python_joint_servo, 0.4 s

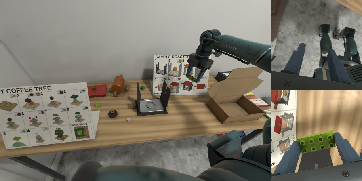R joints 104 73 -102 77 -86 93 -87, 456 -524 225, 1 0 -100, -100 0 -1, 63. L joints 159 57 -110 107 -42 115 51, 285 269 499, 0 -1 -100, -7 -100 1, 42. Torso joints 377. Base. Camera 108 -31 554, 71 -28 -65, -37 -93 0
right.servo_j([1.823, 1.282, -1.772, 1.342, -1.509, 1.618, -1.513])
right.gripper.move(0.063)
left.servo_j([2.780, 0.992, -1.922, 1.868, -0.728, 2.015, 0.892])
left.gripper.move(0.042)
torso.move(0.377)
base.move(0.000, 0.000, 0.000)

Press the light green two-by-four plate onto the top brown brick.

right.servo_j([1.840, 1.267, -1.756, 1.329, -1.509, 1.651, -1.536])
right.gripper.move(0.053)
